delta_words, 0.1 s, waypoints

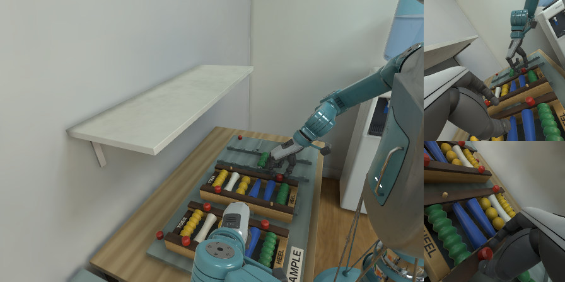R 207 529 651, -3 100 0, -100 -3 8, 16, tips 15 25 124, 15 68 126, 7 43 72. L 47 447 352, 20 90 39, -7 41 -91, 17, tips 15 -25 124, 16 -70 126, 6 -43 74. Base. Camera 618, -3 50 86, 100 6 0

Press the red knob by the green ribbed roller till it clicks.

R left 7 up 15 tipaway 0 close 1t500500500i500500500m500500502 L down 1 away 1 tipaway 0 open 1t500500500i500500500m500500500 B500500500
